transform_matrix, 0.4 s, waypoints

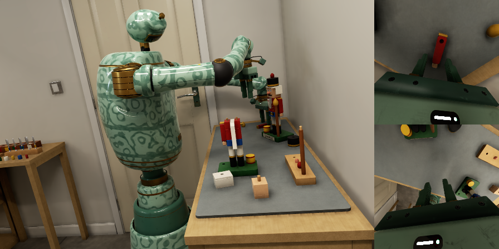R 462 93 1055, 0 0 -100, 57 -82 0, 30. L 554 438 840, 0 0 -100, -50 86 0, 44. Base. Camera 434 -1159 1255, -20 95 -23, 97 17 -15
right matrix: 0.819 0.573 0.001 0.462 0.573 -0.819 -0.002 0.093 0.000 0.002 -1.000 1.055; gripper: 0.030
left matrix: -0.864 -0.504 0.000 0.554 -0.504 0.864 -0.004 0.438 0.002 -0.003 -1.000 0.840; gripper: 0.044
base: 0.000 0.000 0.000

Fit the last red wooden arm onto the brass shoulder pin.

right matrix: 0.820 0.573 0.002 0.462 0.573 -0.820 -0.002 0.093 0.000 0.002 -1.000 1.055
left matrix: -0.864 -0.503 0.002 0.553 -0.503 0.864 -0.003 0.438 0.000 -0.004 -1.000 0.824
